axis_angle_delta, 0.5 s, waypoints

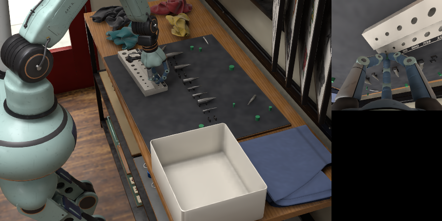R 442 176 62, 17 1 -98, 77 62 14, 3, tips 0 -10 146, 9 7 147, -6 4 146. Base. Camera -39 -1324 1151, 25 74 -62, 94 -34 -3

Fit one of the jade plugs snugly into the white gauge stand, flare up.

position: -0.2 -0.1 -0.6; rotation: 0.85 0.53 -0.02 4.0; gripper: 0.0; thumb: 0.0 0.3 -0.1; index: -0.4 -0.3 -0.2; middle: 0.2 -0.1 -0.2
base: 0.0 0.0 0.0
